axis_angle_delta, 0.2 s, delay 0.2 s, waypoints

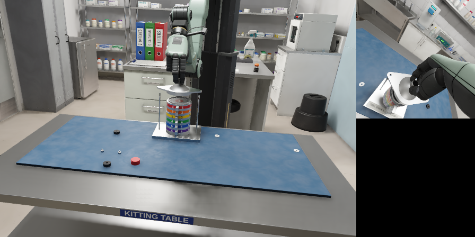R 466 175 250, 0 1 -100, 88 47 0, 13, tips 20 39 149, 31 71 150, 8 72 149, -13 52 67. Base. Camera 1317 778 510, -75 -53 -38, -59 81 4

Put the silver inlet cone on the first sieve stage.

position: 0.0 0.0 -0.7; rotation: -0.89 0.45 -0.10 0.3; gripper: 0.1; thumb: 0.3 2.0 -0.6; index: -0.1 -1.0 -0.3; middle: 0.0 -0.6 -0.3; ring: 0.0 -0.1 0.0
base: 0.0 0.0 0.0
